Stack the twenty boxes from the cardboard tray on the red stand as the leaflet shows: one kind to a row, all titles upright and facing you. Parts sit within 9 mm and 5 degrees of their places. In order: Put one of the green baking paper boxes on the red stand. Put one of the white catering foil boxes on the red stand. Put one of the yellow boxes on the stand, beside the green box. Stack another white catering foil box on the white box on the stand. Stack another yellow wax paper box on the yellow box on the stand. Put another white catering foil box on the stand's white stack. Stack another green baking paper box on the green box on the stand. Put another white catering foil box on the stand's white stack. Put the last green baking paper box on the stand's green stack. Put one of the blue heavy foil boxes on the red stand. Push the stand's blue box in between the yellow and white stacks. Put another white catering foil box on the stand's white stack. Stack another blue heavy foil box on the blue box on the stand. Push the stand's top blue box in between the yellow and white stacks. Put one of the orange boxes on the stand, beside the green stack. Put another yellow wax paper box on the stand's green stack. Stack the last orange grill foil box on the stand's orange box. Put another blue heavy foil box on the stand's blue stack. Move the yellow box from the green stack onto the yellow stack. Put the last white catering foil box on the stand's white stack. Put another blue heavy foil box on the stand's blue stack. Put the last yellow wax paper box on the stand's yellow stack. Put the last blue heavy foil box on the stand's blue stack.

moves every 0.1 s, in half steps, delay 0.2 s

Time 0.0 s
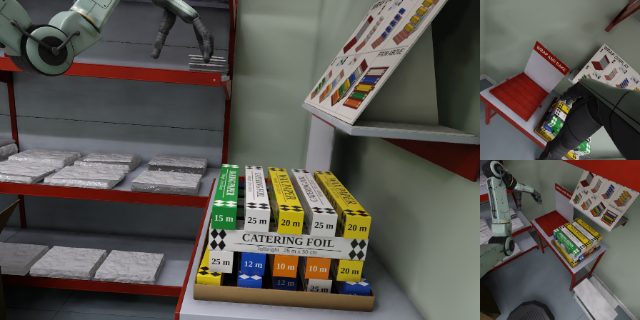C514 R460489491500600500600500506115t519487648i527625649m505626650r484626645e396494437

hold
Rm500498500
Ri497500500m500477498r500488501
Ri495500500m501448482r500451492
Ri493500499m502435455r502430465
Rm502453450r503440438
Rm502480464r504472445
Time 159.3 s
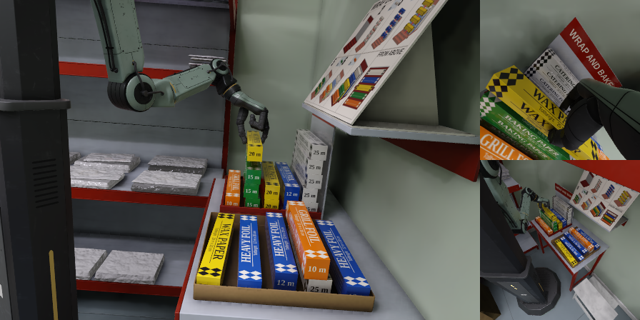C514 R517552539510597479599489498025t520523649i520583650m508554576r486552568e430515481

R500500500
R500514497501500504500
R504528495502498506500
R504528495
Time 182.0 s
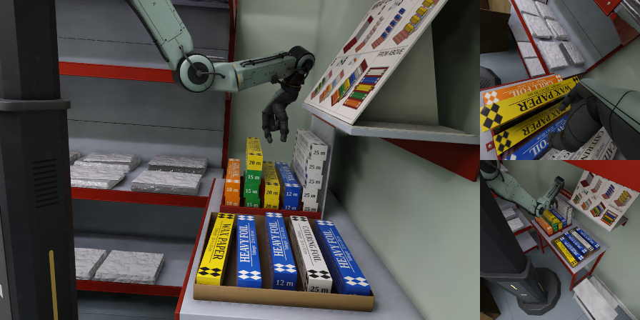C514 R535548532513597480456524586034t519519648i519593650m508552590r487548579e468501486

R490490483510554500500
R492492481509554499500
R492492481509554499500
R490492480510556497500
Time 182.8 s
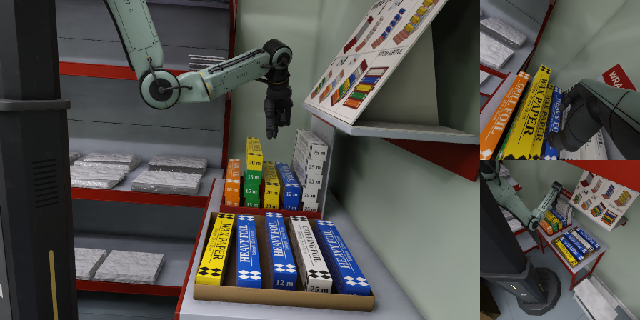C514 R530543524499600491541508591033t520520648i519592650m508552590r487548579e444513473

R489494478509554496500
R488494477508554494500
R490496475508554494500
R490496475508554494500
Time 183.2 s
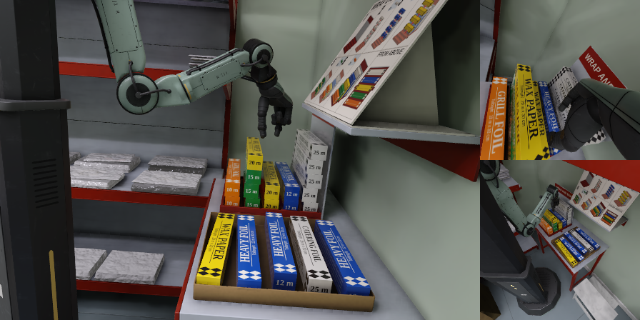C514 R528542519500600499575500566033t520520648i519592650m508552590r487548579e431516469

R489496474507554493500
R489498471507554493500
R490498468507552493500
R489498464504548492500
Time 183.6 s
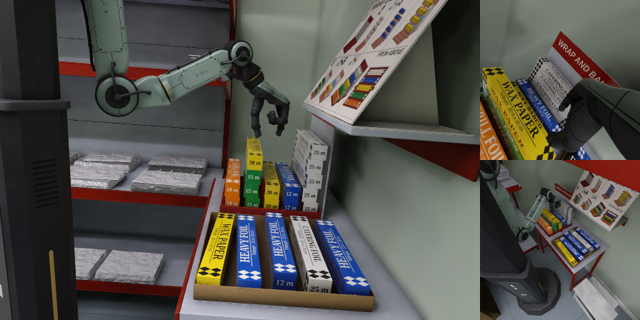C514 R526541514505600504594494535033t520520648i519592650m508552590r487548579e423517467

R488502449503534493500
R490508431501518494500
R495522410
R502534396497502500500
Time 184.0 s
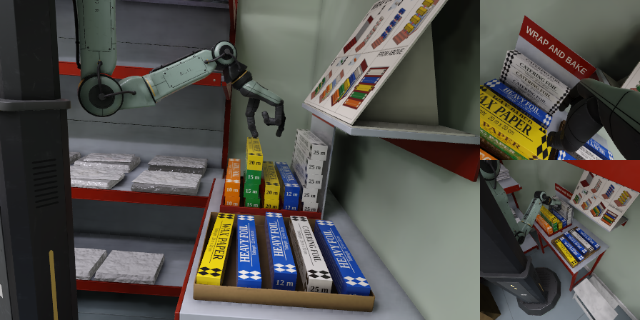C514 R524540505512599506599487500033t520520648i519592650m508552590r487548579e414517463

R511550391494500502500
R522562396493500505500
R527574404494500509500
R528580409495500511500
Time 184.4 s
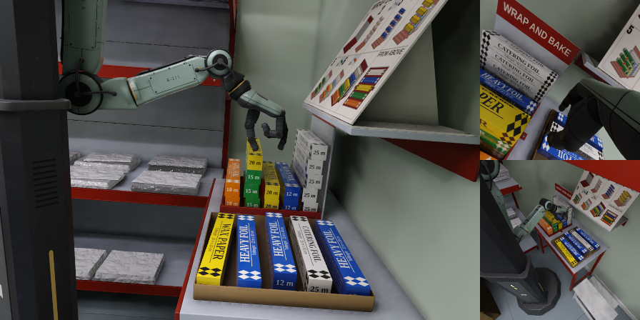C514 R525549481512599504599488498033t520520648i519592650m508552590r487548579e406517463

R525584411495500511500
R519586410496500508500
R511586409496500505500
R504582409496502505500
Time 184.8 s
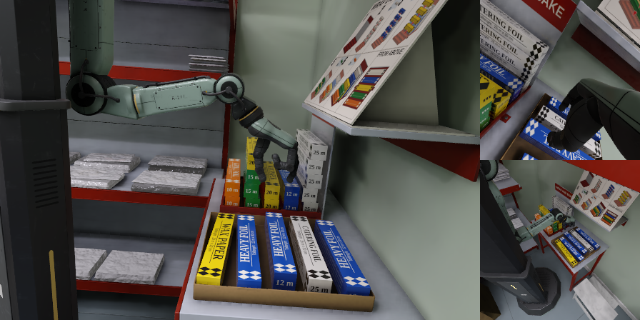C514 R531567460504600502600496498033t520520648i520592650m508552590r487548579e414517465

R497568421
R495552437
R496530463
hold
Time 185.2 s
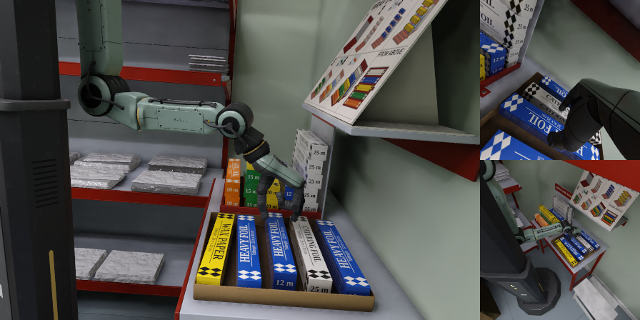C514 R531584442501600501600499498033t519520648i519592650m508552590r487548579e419517464

R500500500
hold
R500502500
R501514502
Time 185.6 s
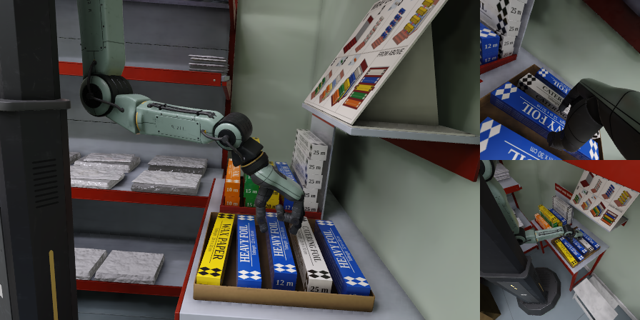C514 R531586439501600500600499498033t519520648i519592650m508552590r487548579e420517463

R500526503
R497526502
R491520501
R488514501
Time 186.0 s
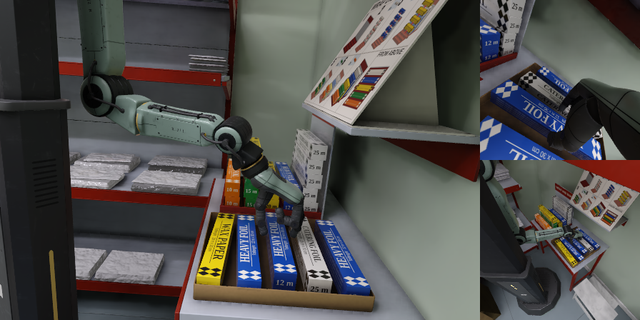C514 R531589439501600500600499498033t519520648i519592650m508552590r487548579e420517463

R490512500
R493510500
hold
Rt500498501i500498500
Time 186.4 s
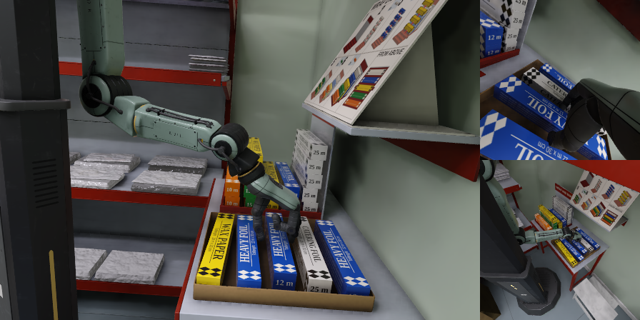C514 R529593439502600500600498498032t520522648i519594650m508552590r487548579e419517464

Rt500497501
R497502500500498500500t500499501i500499500
R502502499t500503500
R507502500t499505500i500499500
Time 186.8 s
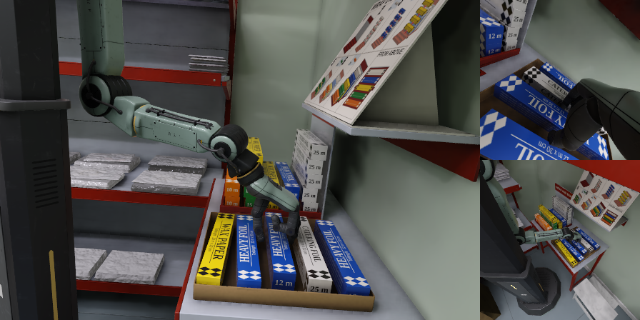C514 R529593439502600500600498498032t520522649i519594650m508552590r487548579e419517464

hold
Rt500504500
Rt500504500
Rt500504500
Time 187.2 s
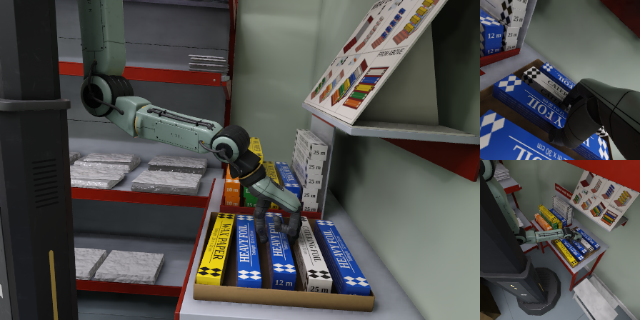C514 R530593439502600500600498498026t519527649i519593650m508552590r487548579e420517463

Rt500500499i500498500
Rt501504499i501493500m500500499r500500499
Rt501510498i501488499m500499496r500500497
R500498500t501516496i502484497r500500496
R500478500m500500496
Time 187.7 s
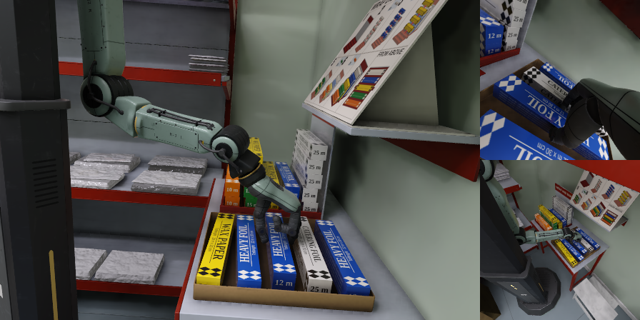C514 R530593439502600500600498498024t519528648i520590650m508552589r487548579e420517463

R500456500t501517496i502484497m500500496r500500497
R500446500m500500496r500500497
R500446503498498501500m500500496r500500497
R500452514498484501500m500500496r500501497
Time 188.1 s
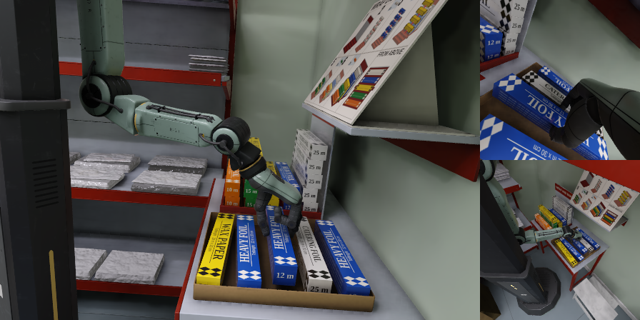C514 R530586439502600500600498498021t519530648i520589650m508552583r487548574e418517464

R499462526500470500500m500500496r500501497
R494462533500458500500
R491454539498448497500m500501498r500501497
R489452540495446493500
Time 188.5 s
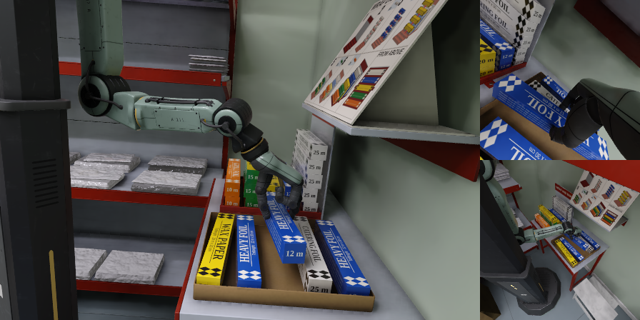C514 R529577444502600499598499519021t519530648i520589650m508552578r487549570e419517464

R488454538495446493500
R488456538494446492500m500502498r500502499
R491458539491446491500
R490460541489446491500
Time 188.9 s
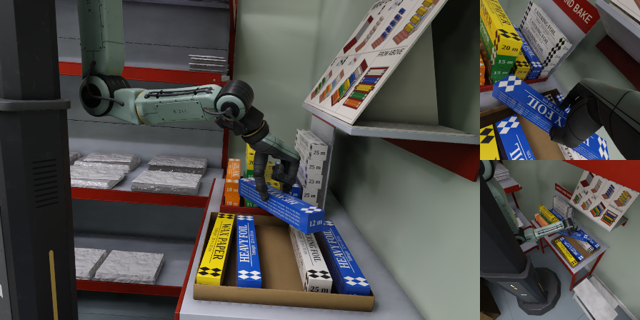C514 R527566452509600496582495556022t519530648i520589650m508553577r486551568e419517463

R490460541489446491500
R490464541489448491500
R492466540487448489500
R495468541485448489500
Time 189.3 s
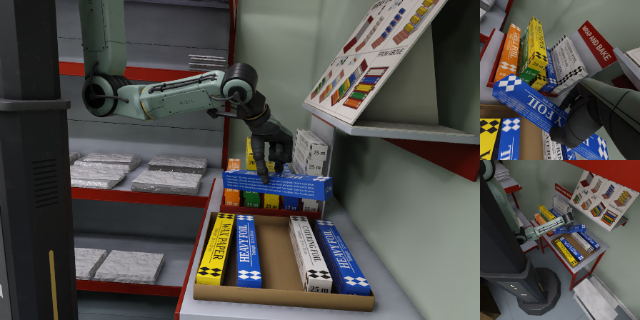C514 R525559460517598492557497582023t519530648i520589650m508555575r486552568e421517463

R496470542483448487500
R497474544482450488500
R497476544482450488500
R498476546482450488500
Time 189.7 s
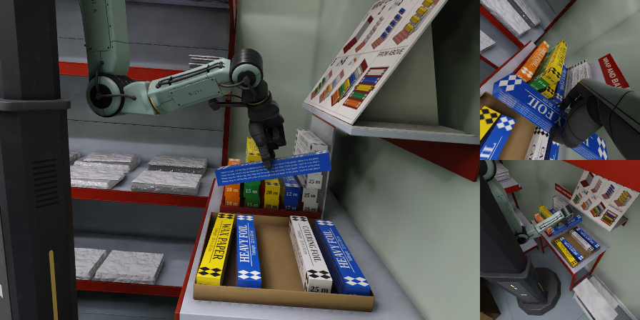C514 R524552470532594488517506598023t519530648i520589650m508555575r486552568e424517463

R499478547480452490500
R502482548479452488500
R504484546479450488500
R506486550479452491500
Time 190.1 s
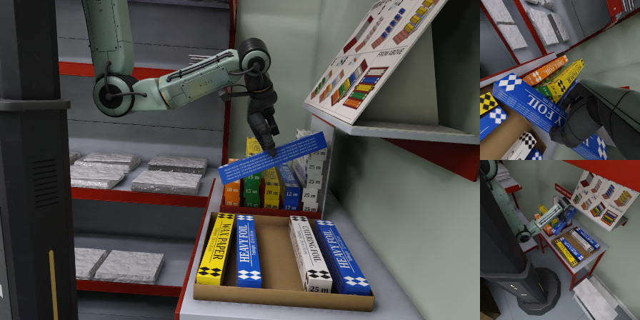C514 R524547479543589488486520597023t519530648i520589650m508555575r486552568e428517463

R507490551477452492500
R510494552477452492500
R511496553478452493500
R514498557479450495500
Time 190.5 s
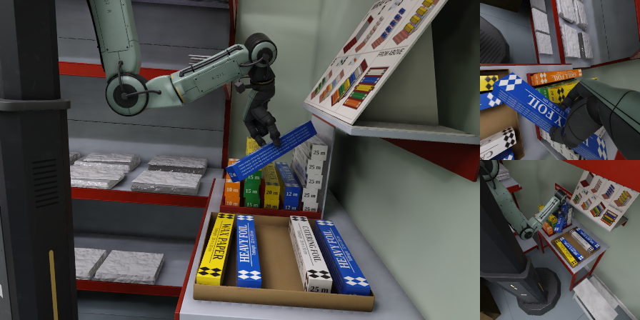C514 R527545490554584491454538580023t519530648i520589650m508555575r486552568e433516465

R517502559479450495500
R521506561479452498500
R525510563478452501500
R528514566480452502500
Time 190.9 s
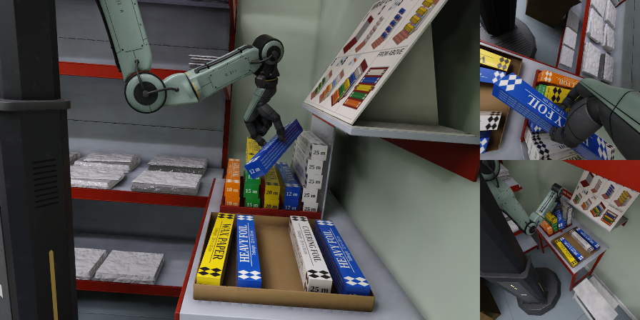C514 R530545503560580499431552550023t519530648i520589650m508555575r486552568e442514471

R530518570480454507500
R531520564483464510500
R528522556488478511500
R526522553490488514500
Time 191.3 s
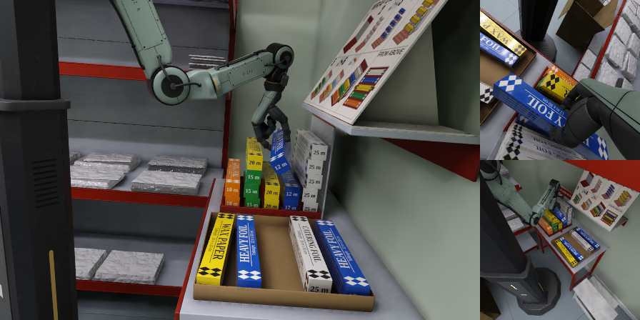C514 R537549519556583506417555514023t519530648i520590650m508555575r486552568e454509480

R524524551493496517500
R522524548494500516500
R517526544493500515500
R508522539494500512500
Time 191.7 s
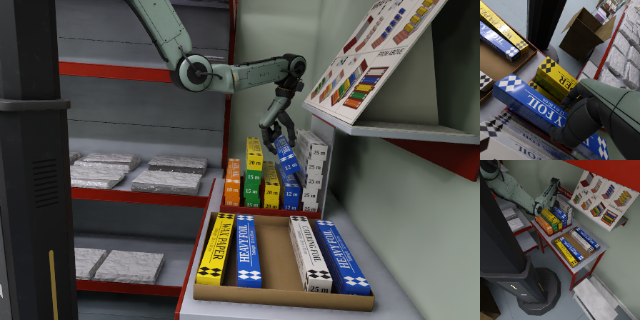C514 R542555530545589504411545503023t519530648i520590650m508555575r486552568e467500491

R498520531496500508500
R494512516498500504500
hold
hold
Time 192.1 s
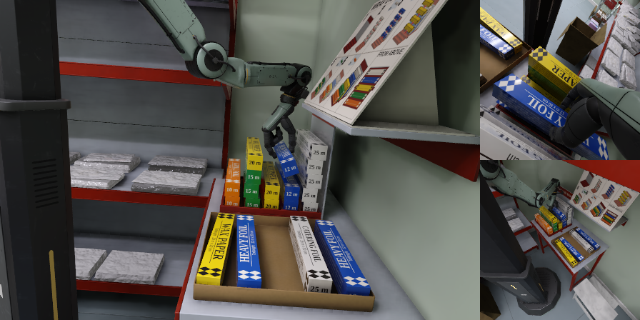C514 R543561538538593499407538501023t519530648i520590650m508555575r486552568e476491499

R499498498
R500500500
R504506499503500500500
R509512499503502500500
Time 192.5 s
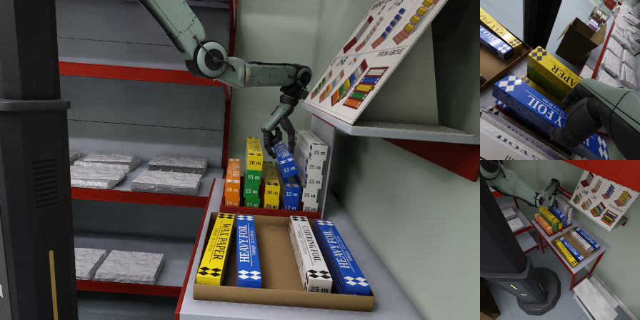C514 R543561538538593499407538501023t519530648i520590650m508555575r486552568e476491499

R508518497
R502522499
R500520500
R498514501
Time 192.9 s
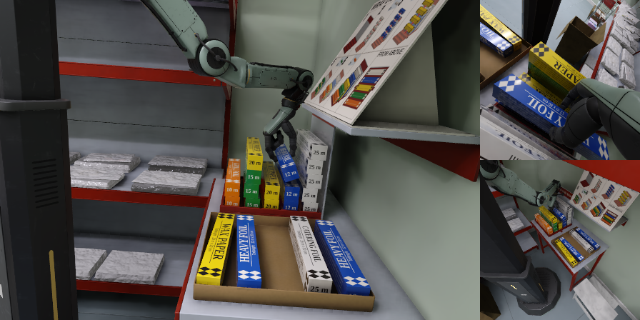C514 R544566538537593500407537502023t519530648i520590650m508555575r486552568e478489499

R498506501
Rt503516496
hold
hold
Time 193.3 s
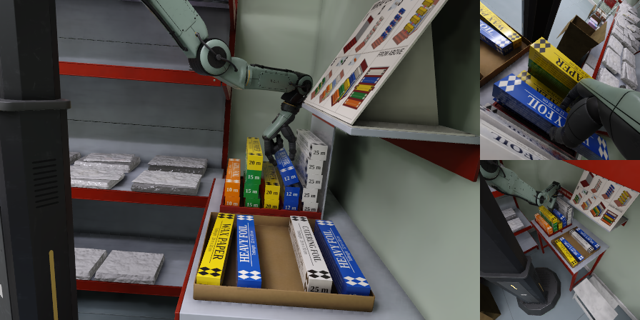C514 R544568538537593500407537502023t519530648i520589650m508555575r486552568e478489500

R500502500t501509499i501491499
Rt499501500i500499500
Rt499500500i500501500
Rt499500500i500501500
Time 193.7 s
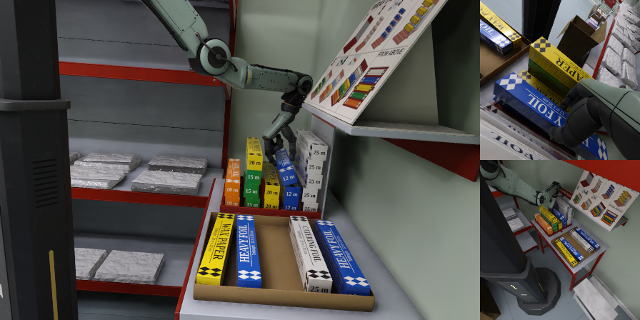C514 R544568538537593500407537502023t520529649i520589650m508555575r486552568e478489500

R502502499t499500500i500501500
R504500499t499499500i500501500
R506492501t499497499i500504500
R506482501t500496499
R504474499i500502500
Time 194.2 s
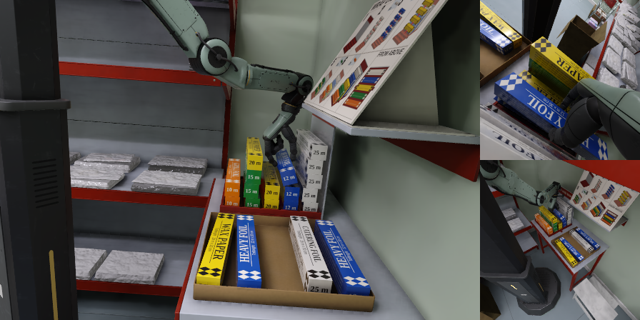C514 R545568538537593500407537502027t519527649i519592650m508555575r486552568e479488500

R502472499500502500500t500496500m500499504r500499503
R498478501501512502500t500496501i500499500m500499507r500499506
R496484505501526504500i500498500m500500507r500499506
R491486509501540504500m500500507r500499506
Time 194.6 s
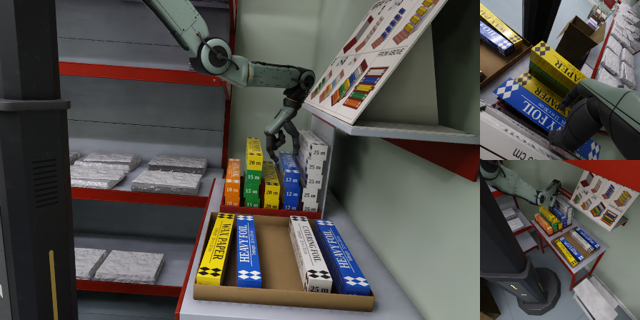C514 R546562538537593500407537504032t519522648i519594650m508554577r487551569e479489499

R488484511502548503500m500500506r500498505
R484486512505552504500m500499506r500498505
R481484511506554505500
R478486511506554505500
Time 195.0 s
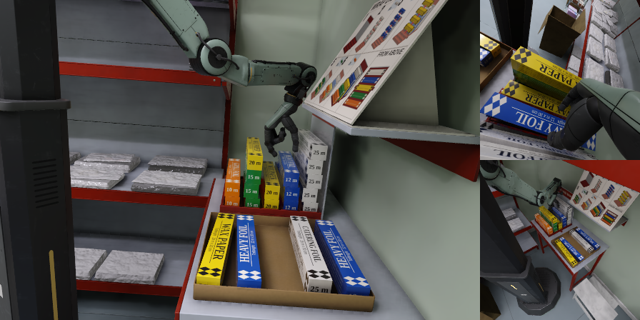C514 R543559539533594490412534533034t519520649i519593650m508553587r487549577e478490498

R480486510508552504500r500500501
R480488510508552504500
R480488510510552503500
R479488508510552503500
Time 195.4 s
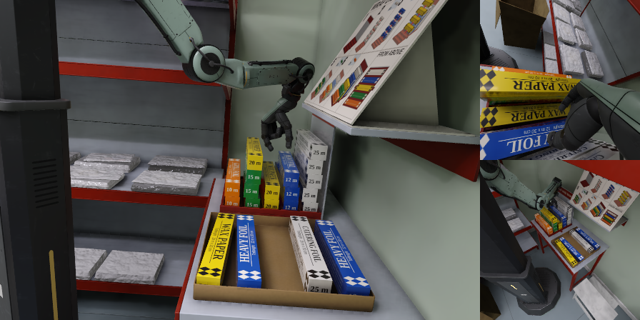C514 R538556541524596483432529568034t519520649i519593650m508553589r487548579e473496493

R479488505510554503500
R481488504510554503500
R481490501510552503500
R481492501510552503500
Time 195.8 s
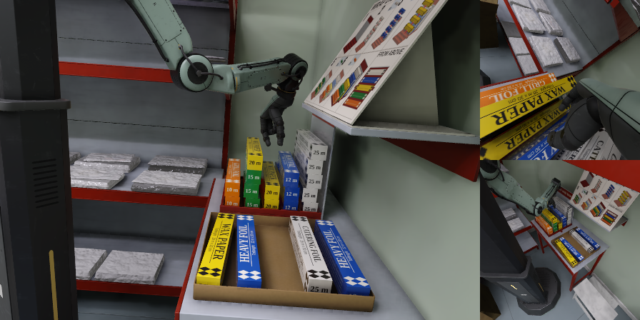C514 R533553543514597482465522591034t519520649i519593650m508553589r487548580e464503488

R481492501510552503500
R482492498510552503500
R482494498510552503500
R482496498508552501500
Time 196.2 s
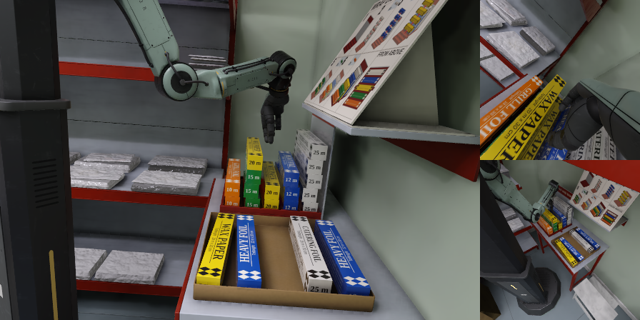C514 R529551543505599485504515599034t519520649i519593650m508553589r487548580e454508483

R482496496507554500500
R484496494507554500500
R484496494507552500500
R484498494507552500500
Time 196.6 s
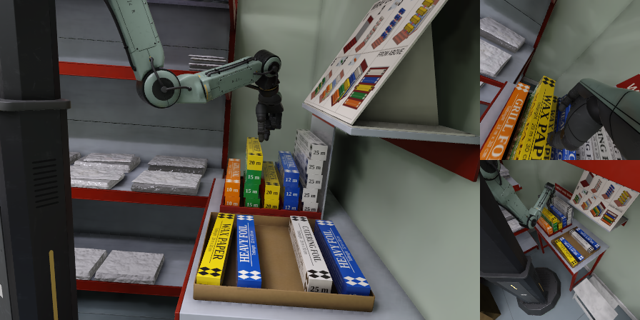C514 R525550543498600491543509590034t519520649i519593650m508553589r487548580e443513478

R485498493504554499500
R487500492503554498500
R487500492503552498500
R487500492502552499500
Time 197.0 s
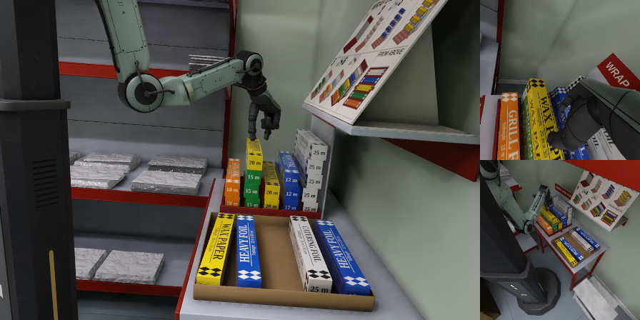C514 R522549541496600497576505565034t519520649i519593650m508553589r487548580e434515475

R487502489500554497500
R489504491500554497500
R490504493500552497500
R491504494498544497500
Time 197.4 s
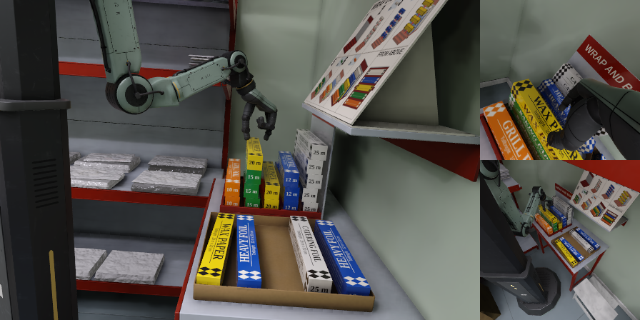C514 R519549539497600500596502529034t519520649i519593650m508553589r487548580e429516474

R495504496498534497500
R497502500499520498500
hold
hold
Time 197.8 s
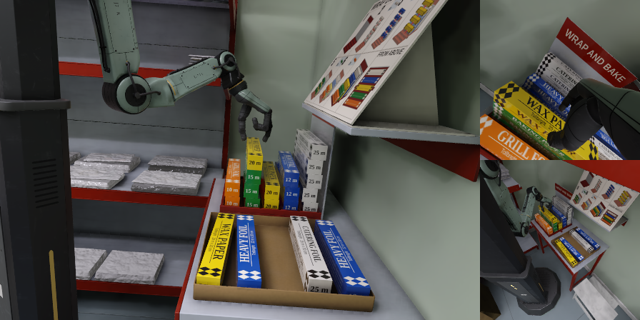C514 R517550538500600501600500501034t519520649i519593650m508553589r487548580e428516475

hold
R502516499t500502500i500498500
R502530499t501506499i501494499m500500499r500500499
R499530498t500502500i500499500m500500501r500499500
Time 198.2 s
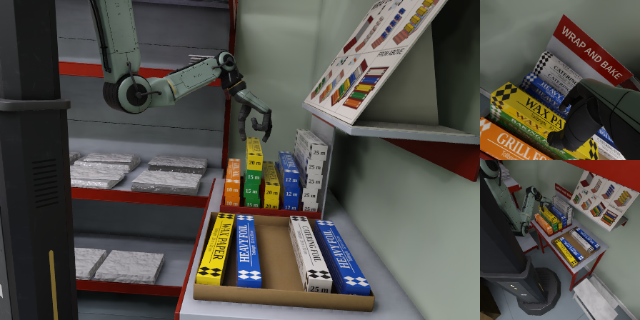C514 R517550538500600500600500498034t519520649i519593650m508553589r487548580e428516475

R499522498t500499500r500500501
R500512500t500498500m500500501r500500501
hold
hold
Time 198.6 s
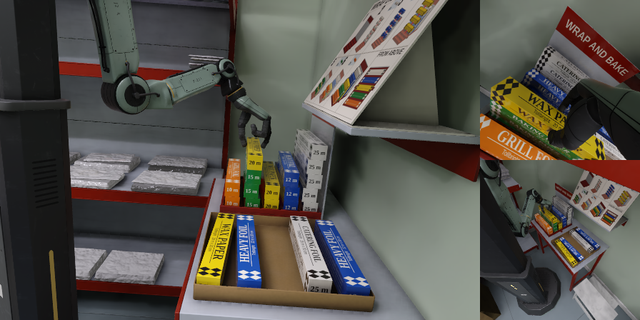C514 R517556538500600500600500498031t519522649i520591650m508553590r487548580e427516474

hold
R500500500
Rt500502500i500498500
Rt500505500i500495500
hold
Rt500504500i500495500
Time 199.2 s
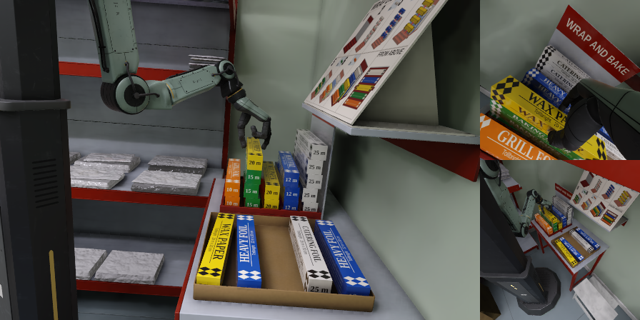C514 R517557538500600500600500498028t520523648i520589650m508553590r487548580e427516474

Rt500502500r500500499
Rt500510498i501489498m500500497r500500497
Rt501518496i502481496m500499496r500500496
Rt502521495i503479495
R500498500t502522495i503478495m500500496r500500496
R503484500m500500496
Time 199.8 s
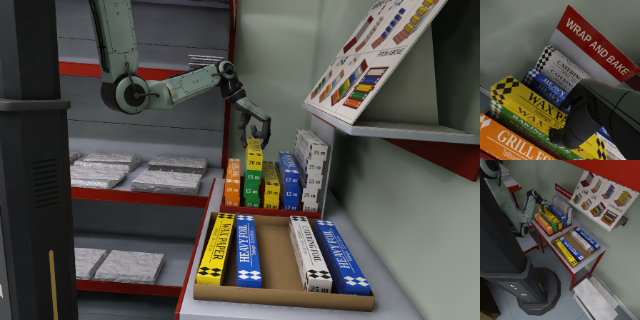C514 R517557538500600500600500498024t519527648i520586650m508552587r487548578e427516474

R510472500m500500496r500500497
R536476499m500500496r500501497
R562486500
R569492500m500500496r500501497
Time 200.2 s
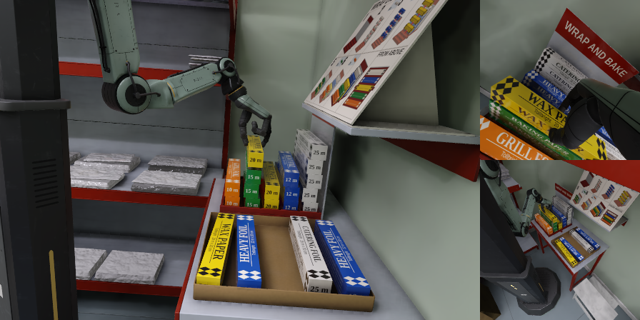C514 R519553538500600500600500498023t519527648i520585650m508552582r487548573e430516476

R559494500
R533496498m500501497r500501497
hold
hold
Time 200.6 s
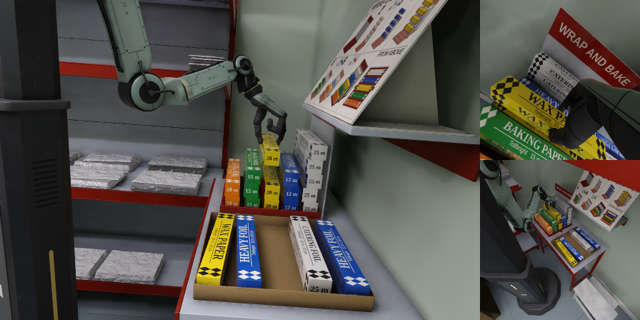C514 R532552538499600500600501498023t519527648i520585650m508552578r487550570e437514481

Rm500501499r500502499
R500504500
R498528501
R497552502500500503500
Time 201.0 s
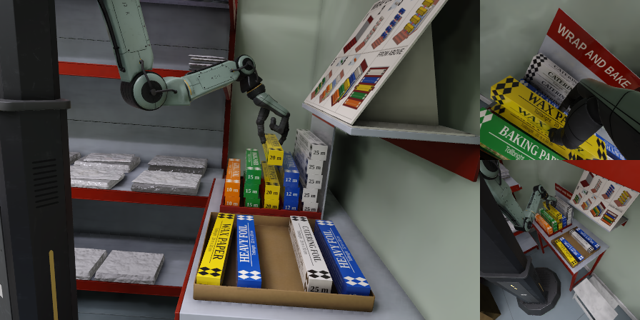C514 R533552538500600500600500498023t519527648i520585650m508554576r487551568e438514481

R496558501
R499552498
R499538498
R500524500
